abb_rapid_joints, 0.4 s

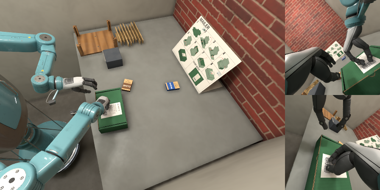R joints 104 39 -109 91 96 -38 -7, 568 -125 871, -1 -2 -100, 56 83 -3, 13, tips 15 33 124, 21 61 126, 4 61 125. L joints 77 14 -89 115 -6 -97 88, 536 -23 939, 58 -5 -81, -81 4 -58, 31, tips 15 -24 124, 21 -70 125, 4 -70 125. Torso joints 244. Base. Camera 622 -494 1617, 20 46 -87, 94 -33 5
T_ROB_R: MoveAbsJ [103.8,38.7,-108.7,91.4,96.3,-38.0,-6.7], vmax, fine, tool0;
T_ROB_R: g_MoveTo 13.2;
T_ROB_R: Set_thumb [15.4,32.8,124.2];
T_ROB_R: Set_index [20.6,60.5,125.6];
T_ROB_R: Set_middle [4.2,61.4,125.1];
T_ROB_L: MoveAbsJ [76.6,13.9,-88.6,114.9,-5.8,-97.2,87.7], vmax, fine, tool0;
T_ROB_L: g_MoveTo 30.6;
T_ROB_L: Set_thumb [15.0,-24.0,124.3];
T_ROB_L: Set_index [21.3,-69.5,125.1];
T_ROB_L: Set_middle [3.7,-69.7,125.3];
Set_torso [244.0];
Set_base [0.0,0.0,0.0];

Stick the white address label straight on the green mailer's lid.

T_ROB_R: MoveAbsJ [102.0,38.6,-109.4,90.8,95.5,-36.4,-7.2], vmax, fine, tool0;
T_ROB_R: g_MoveTo 13.8;
T_ROB_R: Set_thumb [14.9,33.0,124.7];
T_ROB_R: Set_index [21.6,61.6,125.2];
T_ROB_R: Set_middle [4.2,61.5,125.1];
T_ROB_L: MoveAbsJ [79.1,30.8,-90.4,125.5,-12.4,-88.8,88.6], vmax, fine, tool0;
T_ROB_L: g_MoveTo 40.9;
T_ROB_L: Set_thumb [15.0,-19.0,124.3];
T_ROB_L: Set_index [21.3,-74.6,125.1];
T_ROB_L: Set_middle [3.7,-75.2,125.3];
